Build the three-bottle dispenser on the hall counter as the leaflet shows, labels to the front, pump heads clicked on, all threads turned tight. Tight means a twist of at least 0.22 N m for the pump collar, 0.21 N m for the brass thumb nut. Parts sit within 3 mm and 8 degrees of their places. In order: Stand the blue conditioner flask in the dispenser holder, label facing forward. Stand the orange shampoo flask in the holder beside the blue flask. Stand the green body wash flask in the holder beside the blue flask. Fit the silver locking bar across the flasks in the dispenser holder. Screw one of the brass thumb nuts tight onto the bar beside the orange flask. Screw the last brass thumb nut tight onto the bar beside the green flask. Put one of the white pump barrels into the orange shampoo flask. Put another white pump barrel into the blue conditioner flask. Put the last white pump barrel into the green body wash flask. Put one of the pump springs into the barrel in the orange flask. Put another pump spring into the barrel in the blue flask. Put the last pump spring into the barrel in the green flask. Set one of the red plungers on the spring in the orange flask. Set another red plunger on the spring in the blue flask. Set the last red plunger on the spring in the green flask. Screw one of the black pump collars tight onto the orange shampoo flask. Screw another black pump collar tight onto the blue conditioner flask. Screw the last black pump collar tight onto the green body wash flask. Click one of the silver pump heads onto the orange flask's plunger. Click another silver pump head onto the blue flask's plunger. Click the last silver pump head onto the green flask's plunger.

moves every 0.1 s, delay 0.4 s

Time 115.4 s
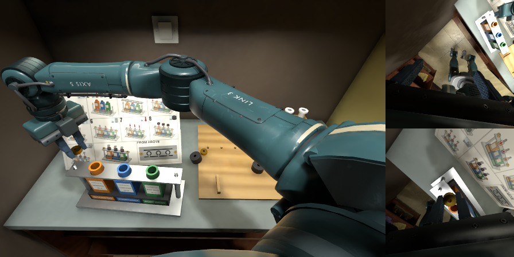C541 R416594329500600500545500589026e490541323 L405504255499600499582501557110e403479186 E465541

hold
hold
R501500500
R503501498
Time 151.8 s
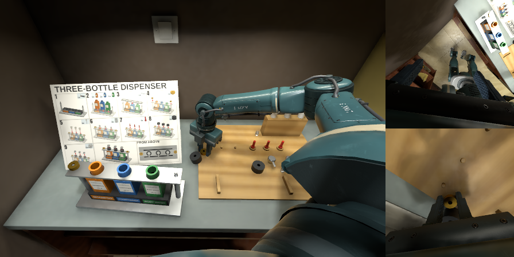C541 R510633367500600500576500435027e575553336 L405504255500600499582501557110e403479185 E465541

R483468470500460499500
R482475469499459500500
R481479469499458500500
R482481469499458500500e488491506
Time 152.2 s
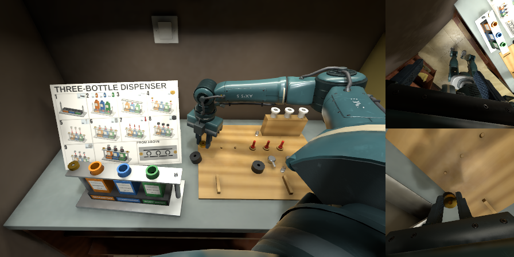C541 R507615361499600501591501458027e577547335 L405504255500600499582501557110e403479186 E465541

R482483469500459500500
R482483469500459500500
R482485469500458500500
R482487469500458499500
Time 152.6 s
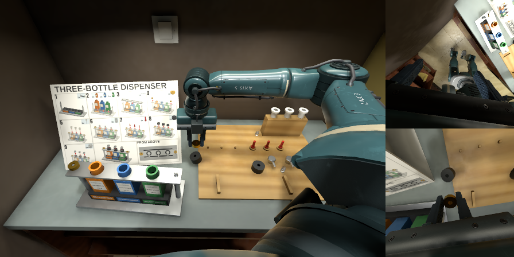C541 R499604349499600500599501516027e574544337 L405504255500600499582501557110e403479186 E465541

R482489469500459500500
R482492469500458500500
R483497470500460500500
R486503476500468500500
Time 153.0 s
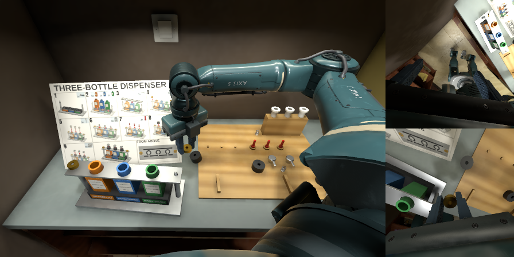C541 R492597336499600500573500569027e567541340 L405503255500600499582501557110e403479186 E465541

R491509484499478500500
R496508492499488500500
hold
hold
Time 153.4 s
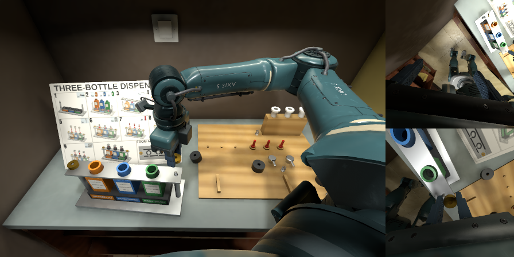C541 R486594324499600501529500596027e560541342 L405503255500600499582501557110e403479186 E465541

hold
hold
R501500500
R503501501
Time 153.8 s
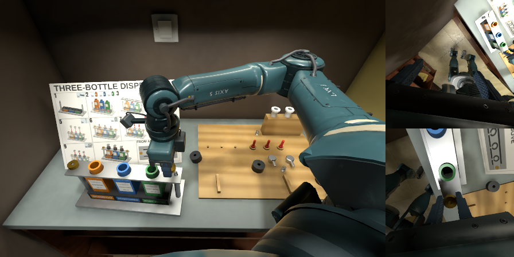C541 R483597320499600500508500600027e556543342 L405503255500600499582501557110e403479186 E465541

R505501501
R506501501
R505502501
R504503501
R504504501
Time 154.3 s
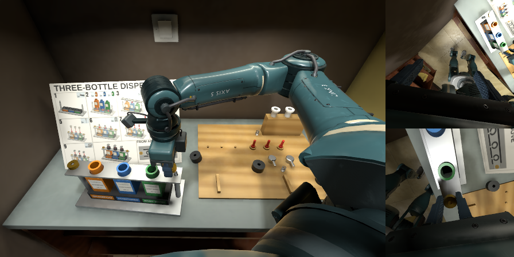C541 R484597320499600500508500600027e558543342 L405503255500600499582501557110e403479186 E465541

R502504500
R501504500
R500503500
R500504500
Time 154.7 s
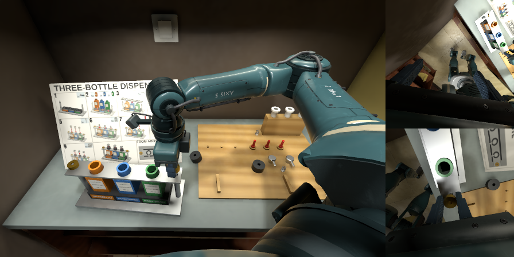C541 R486598321499600500508500600027e560543342 L405503255500600499582501557110e403479186 E465541

R500505500
R500506500
R500498500
hold
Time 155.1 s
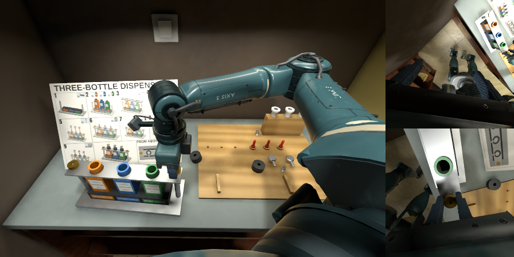C541 R487600321499600500508500600027e560544342 L405503255500600499582501557110e403479186 E465541

hold
hold
hold
hold
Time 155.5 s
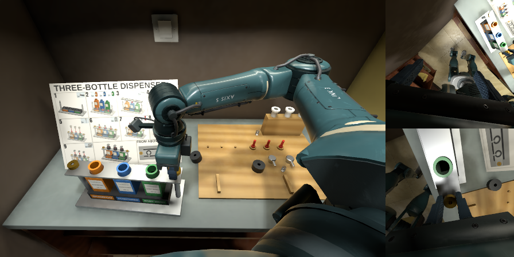C541 R486600321499600500508500600027e560544342 L405503255500600499582501557110e403479186 E465541

hold
R500498500
R500497500
hold
R500499501
R500501501
R500503501
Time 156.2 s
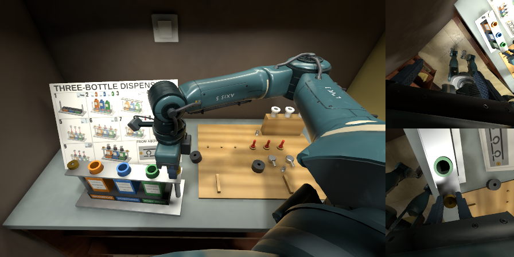C541 R486599321499600500508500600027e560544342 L405503255500600499582501557110e403479186 E465541

R500505500
R500506500
R500506499
R500506499
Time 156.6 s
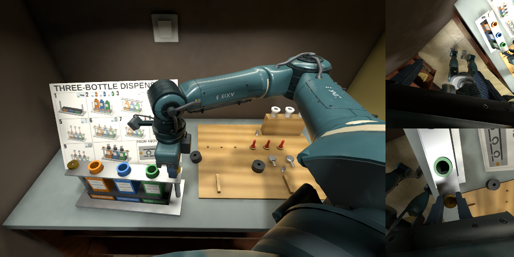C541 R486600321499600500508500600027e560544342 L405503255500600499582501557110e403479186 E465541

R499506500
R500505500
R500500500
hold
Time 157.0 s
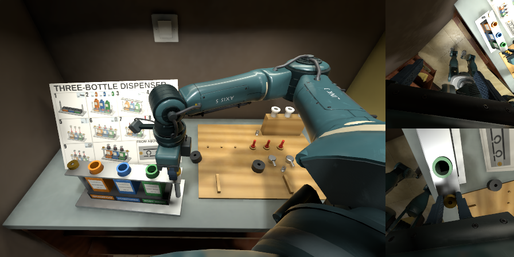C541 R486602321499600500508500600027e560545342 L405503255500600499582501557110e403479186 E465541

hold
hold
hold
hold
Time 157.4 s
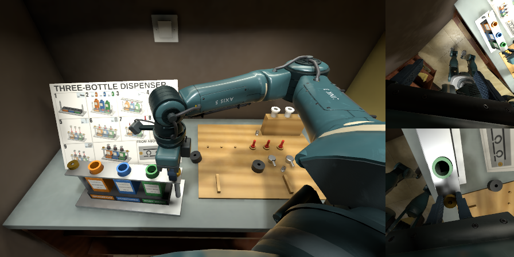C541 R486602321499600500508500600027e560545342 L405503255500600499582501557110e403479186 E465541

R500500501500524500500
R501500502500548500500
R501500502500559500500
R502500502500559500500
R502500502500559500500e504500500
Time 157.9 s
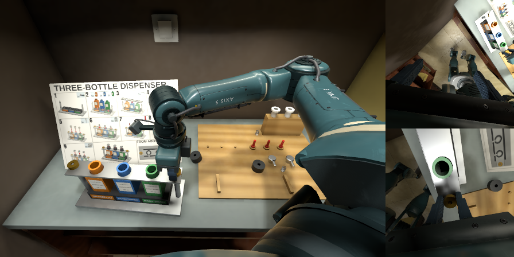C541 R486602321499600500511500599027e560545342 L405503255500600499582501557110e403479186 E465541

R503500501500560500500
R503500501500560501500
R503500500500560501500
R503500500500560501500
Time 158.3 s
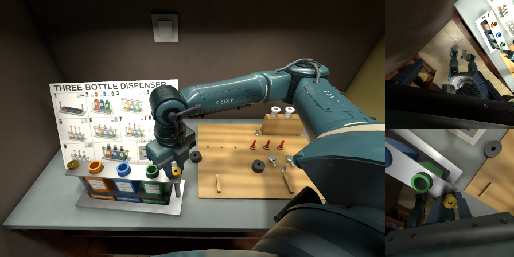C541 R487602322499600500586500551027e560547341 L405503255500600499582501557110e403479186 E465541

R503500499500560500500e504500500
R503500498500560500500
R503500498500559500500
R502500498500560501500
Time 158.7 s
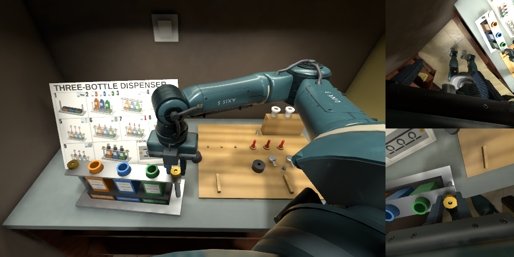C541 R488602322499600500598501479027e561547341 L405503255500600500582501557110e404479186 E465541

R502500497500560501500
R501500497500560500500
R501500497500559500500e498499500
R500500497500560500500
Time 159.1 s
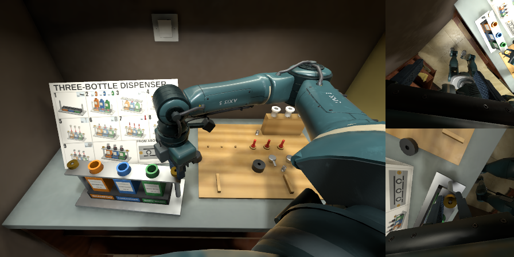C541 R489602321499600500538500408027e562548341 L405503255500600499582501557110e404479186 E465541

R500500497500559500500
R499500497500560500500
R499500497500560500500
R498500498499559501500
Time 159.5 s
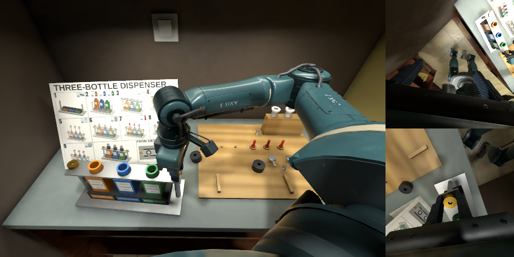C541 R489602320499600500456500410027e562549341 L405503255500600499582501557110e404479186 E465541

R498500499499560501500e499502500
R498500499500560501500
R498500500500560500500
R498500500500560501500
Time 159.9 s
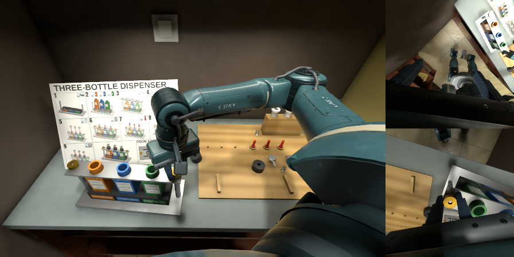C541 R488602320499600500403499474027e561552340 L405503255500600499582501557110e403479186 E465541

R498501501500557501500
R499501500500537501500
hold
R500500500500502500500
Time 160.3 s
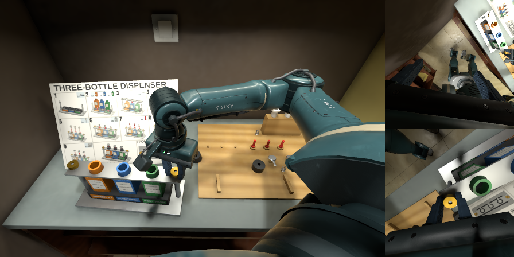C541 R487602320499600500417499555027e560553341 L405503255500600499582501557110e403479186 E465541

hold
hold
R500501500500500500510
hold
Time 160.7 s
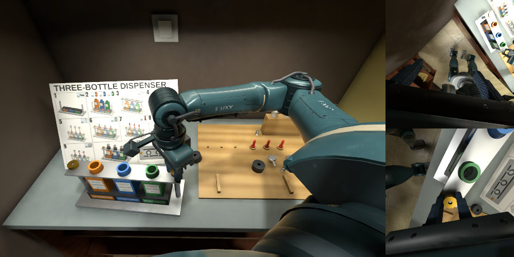C541 R487602320499600500439499579027e560554340 L405503255500600499582501557110e403479186 E465541

hold
hold
R500499500500496500500
R501499500500476500500e502494501
R502500501500454500500
